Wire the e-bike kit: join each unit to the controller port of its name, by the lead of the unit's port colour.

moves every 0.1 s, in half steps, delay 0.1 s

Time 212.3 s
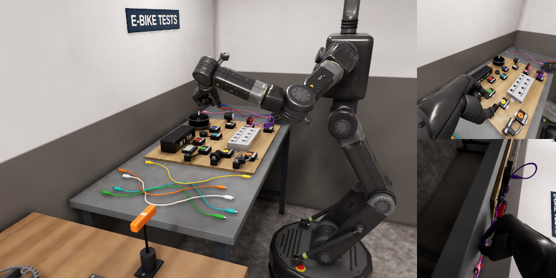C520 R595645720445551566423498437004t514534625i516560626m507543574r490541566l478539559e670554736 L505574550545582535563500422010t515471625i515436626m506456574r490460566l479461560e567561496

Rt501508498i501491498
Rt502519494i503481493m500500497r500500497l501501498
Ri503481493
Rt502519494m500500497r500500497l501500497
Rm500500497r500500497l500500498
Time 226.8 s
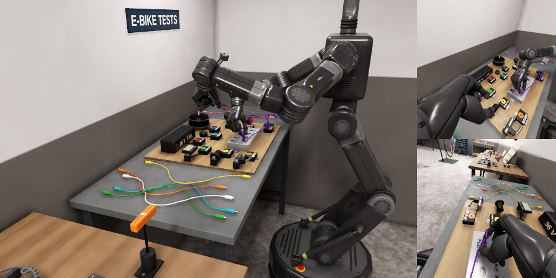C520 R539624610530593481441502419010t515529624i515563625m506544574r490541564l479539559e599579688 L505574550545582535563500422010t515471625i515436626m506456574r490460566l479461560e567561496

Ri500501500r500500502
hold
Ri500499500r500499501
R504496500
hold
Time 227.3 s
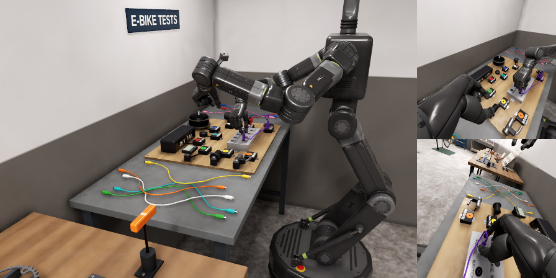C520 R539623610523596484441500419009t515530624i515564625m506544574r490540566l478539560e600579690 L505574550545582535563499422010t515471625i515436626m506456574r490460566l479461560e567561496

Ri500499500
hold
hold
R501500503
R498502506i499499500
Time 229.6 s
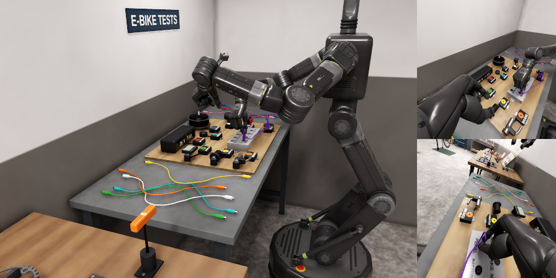C520 R539624611523596484441500419000t515537624i517554626m506544570r490540562l479539556e600579690 L505574550545582535563500422010t515471625i515436626m506456574r490460566l479461560e567561496

Rt500507498i500493498m500500497r500500497l500500498
R502498501t500505498i500495498m500500497r500501498l500501498
Rt500504499i501495499m500500499
Rt500504499i500496499m500500501r500501501l500501501
Rt500504499m500500502l500500502
Rt500504499m500500503r499500502
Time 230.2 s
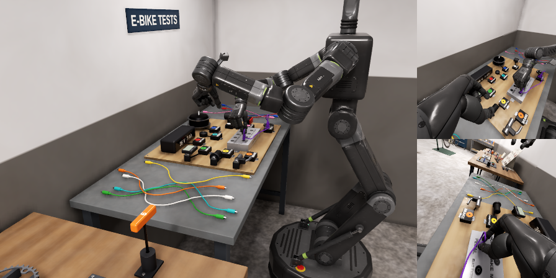C520 R539624611523596484441500419000t515537625i516554626m506544568r490541560l479540554e600579690 L505574550545582535563500422010t515471625i515436626m506456574r490460566l479461560e567561496

R503504502i500497499r500500502l500499502
R503506502t500503499m500500502r500500502
R503510502m500500502r500500502l500499502
hold
R502508501
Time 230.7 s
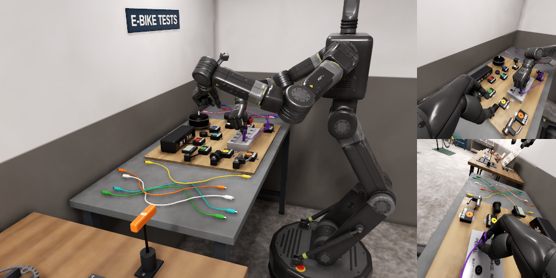C520 R539625611523596484441500419000t515536624i516554626m506544571r490541563l478539557e600580690 L505574550545582535563500422010t515471625i515436626m506456574r490460566l479461560e567561496

Rm500500501r500500501
hold
hold
R502504504i500498499
R500504504
R500508504
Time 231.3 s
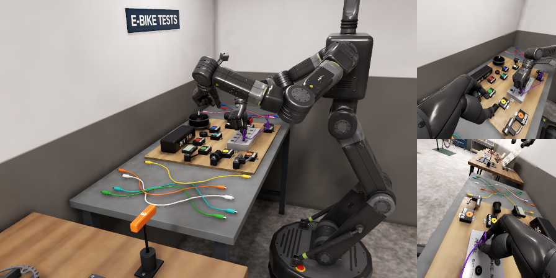C520 R539625611523596484441500419000t515536624i516554626m506544572r490541564l478539557e600580689 L505574550545582535563500422010t515471625i515436626m506456574r490460566l479461560e567561496

R501512503
R502516504
R504520505
R506524506
R506526506
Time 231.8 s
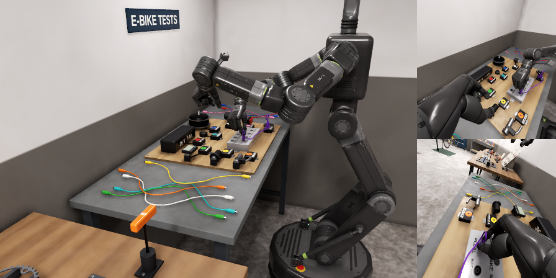C520 R538626611522596483441500419000t515536624i516554626m506544572r490541564l478539557e600580689 L505574550544582535563500422010t515471625i515436626m506456574r490460566l479461560e567561496

R506526506
R506526506
R506526506
hold
Rt500504499i501497499
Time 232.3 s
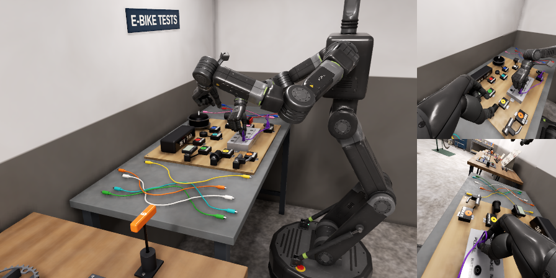C520 R538627611522596483441499419000t516536624i517554625m506544572r490541564l478539557e600581688 L505574550544582535563500422010t515471625i515436626m506456574r490460566l479461560e567561496

Rt500505499i501496499
Rm500500499r500500499l501501499
Rt500508498i501493498m500500497r500500498l501501498
R508526505t499508498r500500497
R508522505t499506499i500495499m500500497l500500498
R508516505i500496499m500500499
R508510505t499505499
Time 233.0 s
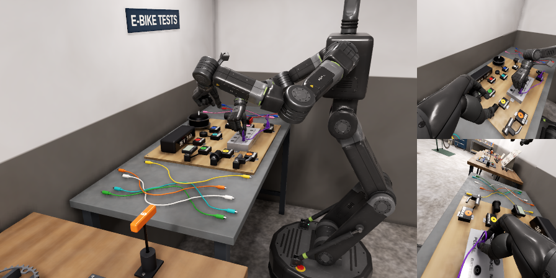C520 R538626611522596483441499419000t516536625i516554626m506544568r490541561l479540555e600580689 L505574550545582535563500422010t515471625i515436626m506456574r490460566l479461560e567561496

R508506503t499504499i500496499m500500501r500500501l500500501
R508500503m500500502
R508494503t500503499i501496499r500500502l500500502
R506492502m500500502
Ri501496499
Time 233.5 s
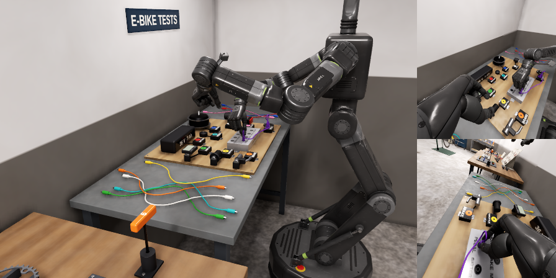C520 R538626611523596484441500419000t515537624i516556626m506544570r490541563l478540557e600580689 L505574550545582535563499422010t515471625i515436626m506456574r490460566l479461560e567561496

Rr500500501l501500501
Rm500500501
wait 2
Rt501499500i500499499m500500501r500500501l500500501
Rt500495500i499504499m500500502r500500502
Rt500492500i499508499m500500502l500500502
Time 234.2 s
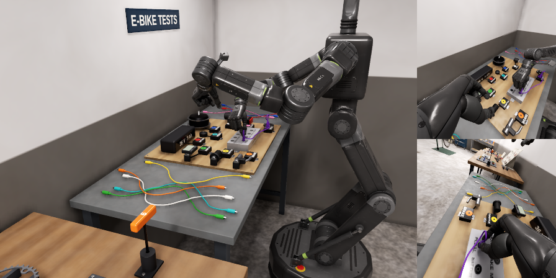C520 R539626611523596484441500419000t515536624i516557626m506543573r490541565l479540558e600580689 L505574550545582535563500422010t515471625i515436626m506456574r490460566l479461560e567561496

Rt500493500i499508499
Ri499508499m500500501l500499501
Ri499503500
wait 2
Ri500499500
R502492501
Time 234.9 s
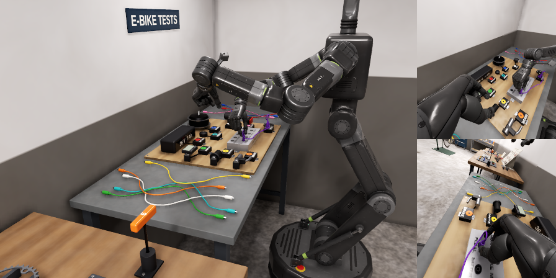C520 R539625611523596484441500419010t515529624i515565625m506544574r490541566l479539560e600580689 L505574550545582535563500422010t515471625i515436626m506456574r490460566l479461560e567561496

R500472504
R495446511500504500500e487472516
R499422528503514502500
R506412547506526506500
R517424570508540510500
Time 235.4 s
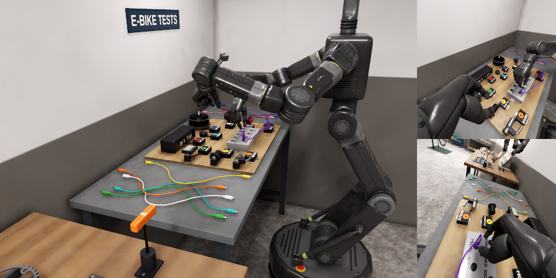C520 R538611617518597484432501427010t515529624i515565625m506544574r490541566l479539560e600574696 L505574550545582535563500422010t515471625i515436626m506456574r490460566l479461560e567562496

R523446591511552509500
R521470604512558508500
R515482610513560509500
R510490611515560507500
R504492612516560505500
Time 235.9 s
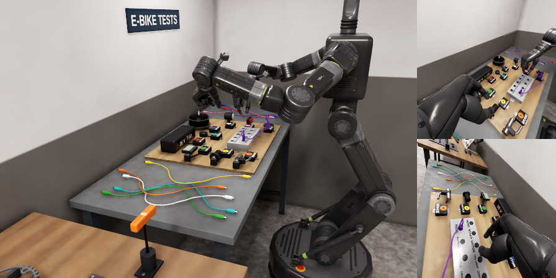C520 R541605640505599488408500462010t515529624i515565625m506544574r490541566l479539560e613571713 L505574550545582535563500422010t515471625i515436626m506456574r490460566l479461560e567562496

R501496613517560504500
R502498611518558502500
R508500610516560501500
R513500606517560499500e524488522
R521500604518560497500
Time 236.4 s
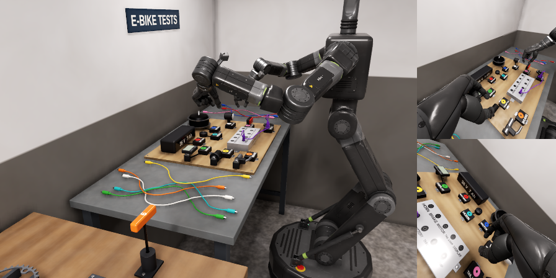C520 R542605667501600500401501511010t515529624i515565625m506544574r490541566l479539560e621569720 L505574550545582535563500422010t515471625i515436626m506456574r490460566l479461560e567561496

R527500598518560495500
R538504593516560494500
R548504588516560494500
R559504586515560491500
R567504581515558488500
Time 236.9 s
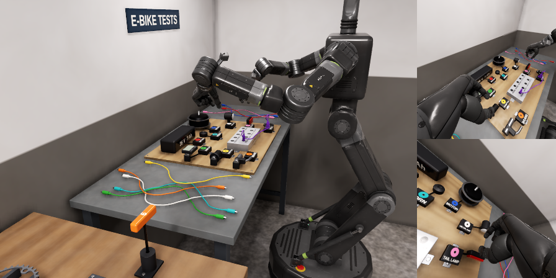C520 R551605690508599512419500558010t515529624i515565625m506544574r490541566l479539560e626568723 L505574550545582535563500422010t515471625i515436626m506456574r490460566l479461560e567561496

R574506576513558487500e520498510
R582510572511560486500e521490516
R587514568510560485500e518450531
R584518569508558484500e512420536
R580522571506560483500e510414533
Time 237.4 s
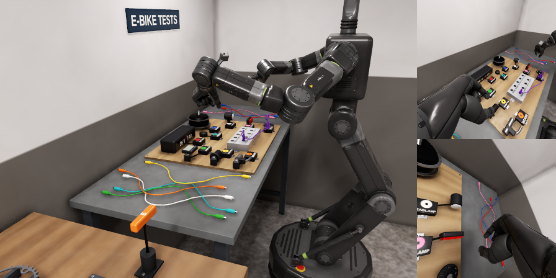C520 R570608707525596513455500589010t515529624i515565625m506544574r490541566l479539560e631561729 L505574550545582535563500422010t515471625i515436626m506456574r490460566l479461560e567561496

R577532573505562482500e512440522
R569540573503562481500e516468515
R564548574502560482500e513486509
R554556575499558483500e508492505
R549562575499558483500e494486501
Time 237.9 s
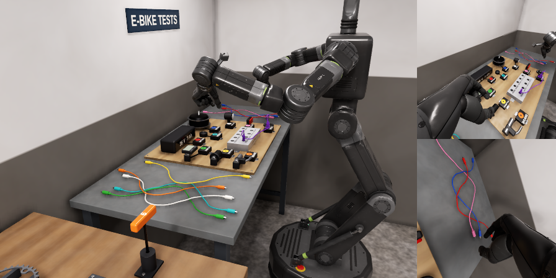C520 R587618724542591498505501600010t515529624i515565625m506544574r490541566l479539560e634552733 L505574550545582535563500422010t515471625i515436626m506456574r490460566l479461560e567561496

R540562571498554484500e485488497
R529556562499546487500e483498494
R522546547497536491500e488512492
R515534531497526493500e491516492
R510518518
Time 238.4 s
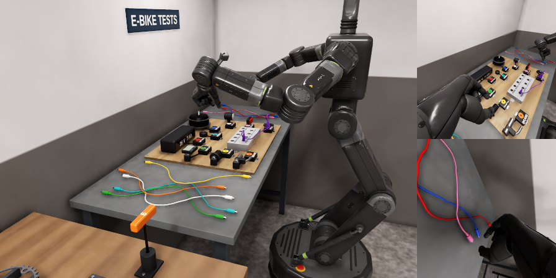C520 R594631737547586479540500592010t515529624i515565625m506544574r490541566l479539560e631552731 L505574551545582535563499422010t515471625i515436626m506456574r490460566l479461560e567561496

hold
R502500501
hold
hold
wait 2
R497520501495500485500
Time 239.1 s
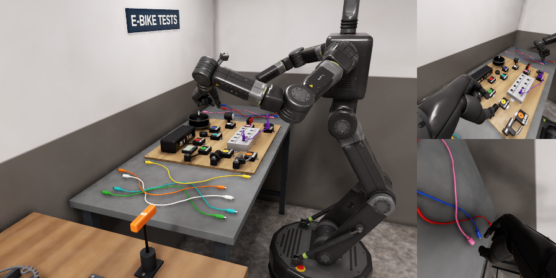C520 R594632737547586478542500591010t515529624i515565625m506544574r490541566l479539560e630553731 L505574550545582535563499422010t515471625i515436626m506456574r490460566l479461560e567561496

R493542503491500470500
R491558503487498461500
R491554503488498464500
R494542501492498476500
R500526500497500491500
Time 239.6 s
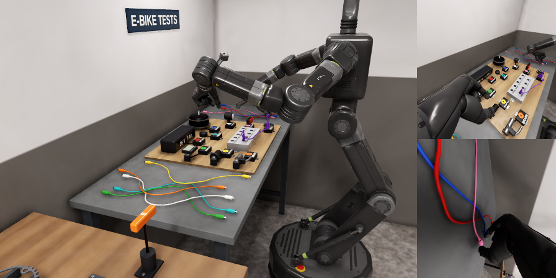C520 R592643738567568472541498591010t515529624i515565625m506544574r490541566l479539560e614565717 L505574550545582535563499422010t515471625i515436626m506456574r490460566l479461560e567561496

hold
hold
hold
R503500502
hold
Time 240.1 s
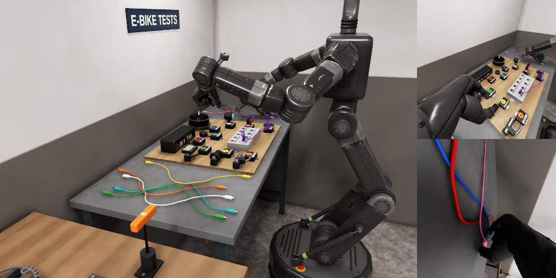C520 R593644738567568472541498591011t514529624i515565625m506544574r490541566l479539560e614566717 L505574550545582535563500422010t515471625i515436626m506456574r490460566l479461560e567561496

Rt501505500i500496500
hold
Ri500495500
Rt501505500i500495500
Ri501495500
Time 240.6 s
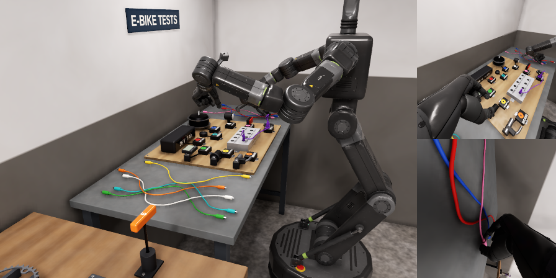C520 R593644738567568472541498591004t514533624i515561626m506544574r490541566l479539560e614566717 L505574550545582535563500422010t515471625i515436626m506456574r490460566l479461560e567561496

Rt501505500i501494500
Rt501505498i501493498
Rt502517494i503482493m500500497r500500498l500501498
Rt504527488i506472486r500500497l501500497
Rt504529486i506470484m500500497l501501497
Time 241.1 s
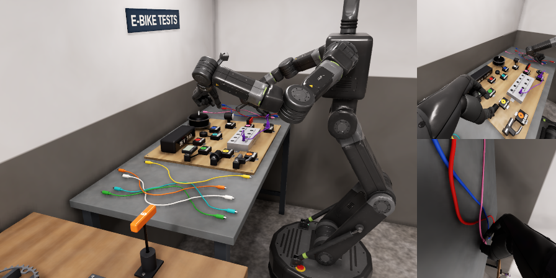C520 R593644738567568472541497591000t514536624i516558626m506544572r490541564l479539558e614566717 L505574550545582535563500422010t515471625i515436626m506456574r490460566l479461560e567561496

Rt504530486i506470485m500500497r500500497l501501497
Rm500500497r500500497
Rm500500497l500500498
Rm500500497r500500497l500500498
hold
Rm500500497r499501497l500501498
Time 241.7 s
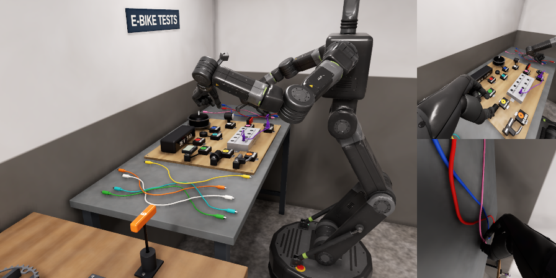C520 R593644738567568472541497591000t514537624i516558626m507544567r490541558l479540553e614566717 L505574550545582535563500422010t515471625i515436626m506456574r490460566l479461560e567561496

hold
Rm500500497l500501498
hold
Rm500501498r500501499l500501499
hold
R501496498
R501478498
R500454496501498503500t504526489i505473487m500500499r500501499e513462528
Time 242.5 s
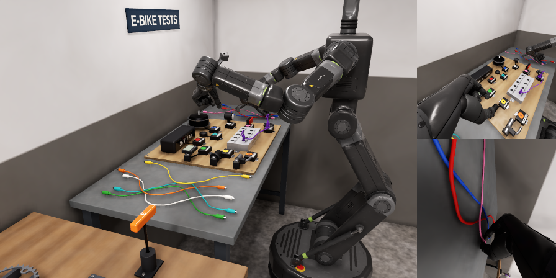C520 R593643737567568472541498591000t514537624i516557626m507545563r490542556l478542551e614565717 L505574550545582535563499422010t515471625i515436626m506456574r490460566l479461560e567561496

R501422484503490509500t503518493i503481492l500500499e526426548
R500402467505484518500t502513496i502486495e535396556
R501384451507478526500t503513496e537378553
R502376442508474529500t503518493i503482492e538376541
R503370436506470532500t503522491i504478490l501500501e545386534
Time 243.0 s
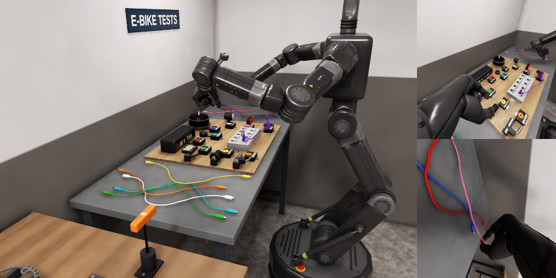C520 R592621730559579485528498596001t515536624i516557626m507545562r490543555l478542550e622542729 L505574550545582535563500422010t515471625i515436626m506456574r490460566l479461560e567561496

R503368433504468534500t504525490i505476489e545398522
R501368432502468534500t504528488i505473487e543406514
R501372429502468534500t504530486i505471485e537406502
R501376425500470533500e532410494
R501378417499470535500e529410488
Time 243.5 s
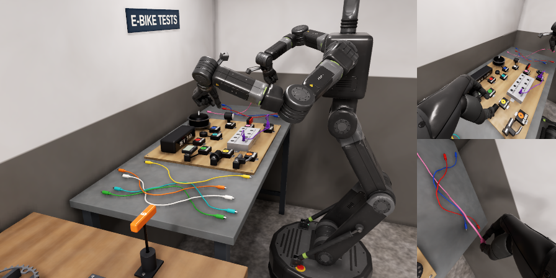C520 R591590713535594500501500600000t514537624i516557625m507545562r490543556l478542551e633518732 L505574551545582535563499422010t515471625i515436626m506456574r490460566l479461560e567562496

R501382413497470534500e525412483
R499388409494468534500e525408476
R492406409492470538500e521422475
R481428412491472544500e513446480
R461490432487484549500e489490491
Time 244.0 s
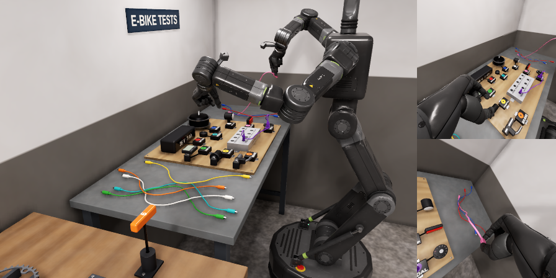C520 R588567692504600502476499597000t514537624i516557625m507545562r490543556l478542551e638499727 L505574550545582535563500422010t515471625i515436626m506456574r490460566l479461560e567561496

R443552456486496551500e463538505
R432600480486506548500
R429620492487510546500
R431624496489512543500e435620508
R435628494490512541500e447658511
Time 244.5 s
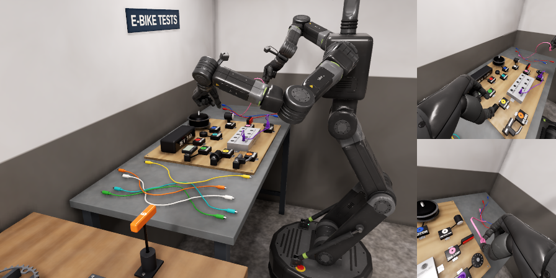C520 R571587685465594493479500598000t514537624i516557625m507545562r490543556l478542551e626515728 L505574550545582535563500422010t515471625i515436626m506456574r490460566l479461560e567561496

R441630495493510533500e470680507
R451632499495508526500e489674498
R462624499498506518500e503656488
R472614499e513634484
R483586501e517598485
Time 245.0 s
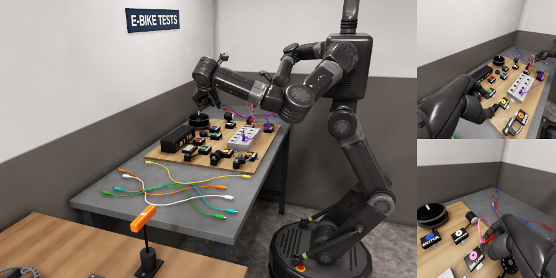C520 R558616683448585492484500599000t514537624i516557625m507545562r490543556l478542551e622553727 L505574550545582535563499422010t515471625i515436626m506456574r490460566l479461560e567561496

R489562502t506529486e518570488
R496532502e512538493
R501514503t505523490i504476489
Rt503515495i502484494l500500499
Rt503513496i502486495
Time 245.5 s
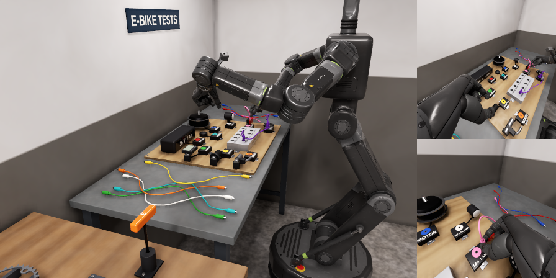C520 R556624683448585492485500599000t515537624i516557626m507545562r490543556l478542551e624562725 L505574550545582535563500422010t515471625i515436626m506456574r490460566l479461560e567561496

hold
Rt502514495
hold
hold
R499506494501500513500e511524498
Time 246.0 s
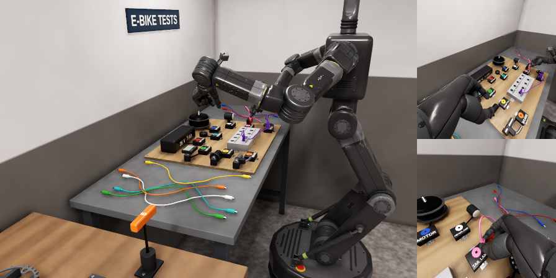C520 R556624683448585492485500599000t516536624i516558626m507545562r490543555l478542550e624562725 L505574550545582535563500422010t515471625i515436626m506456574r490460566l479461560e567561496

R496514488500500526500e518548488
R495520482502500534500t501516495i503484494l500500501e524562482
R494516484502500534500t500514495i502485494e523560479
R496516488502500523500t501516495i502484494e520546484
R499516494t501514495i501485494e516532489
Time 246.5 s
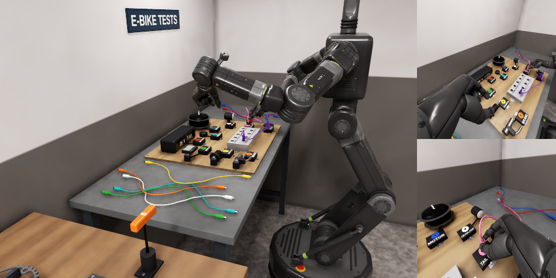C520 R554628680430571493485495599000t515536624i516558626m507545562r490543556l478542551e629574722 L505574550545582535563500422010t515471625i515436626m506456574r490460566l479461560e567561496

R501512498e513520494
R503510502e514516497
R503510502e514516497
R502508504e512514496
Re508510495
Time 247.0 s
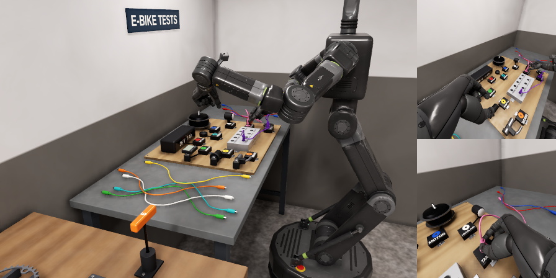C520 R554631679430571493485495599000t516536624i516557625m507545562r490543556l478542551e632578720 L505574550545582535563500422010t515471625i515436626m506456574r490460566l479461560e567561496

R502502501t501516494i503484494
Rt501519493i503482493
Rt501522491i504479491
Rt502525490i505476489
Rt502527488i505473487
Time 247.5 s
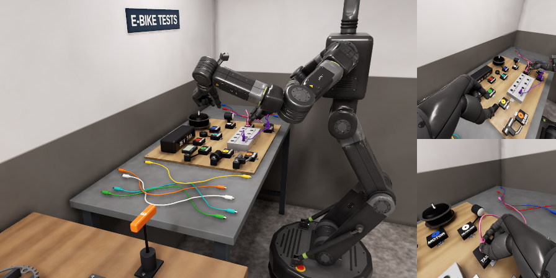C520 R554631679430571493485495599000t516536624i516557625m507545562r490543556l478542551e632579720 L505574550545582535563500422010t515471625i515436626m506456574r490460566l479461560e567561496

Rt502530486i506470485
R502504501
R502508501e505510496
R503512499e509516494
R501514498e513520491
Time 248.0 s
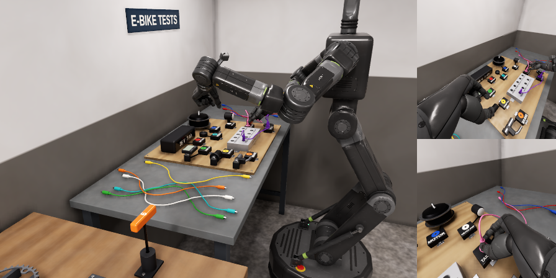C520 R554631679429570493485495599000t516537624i516557625m507545562r490543556l478542551e633580720 L505574550545582535563500422010t515471625i515436626m506456574r490460566l479461560e567561496

R501514498e510516492
hold
hold
hold
R502502501t501522491i504477489
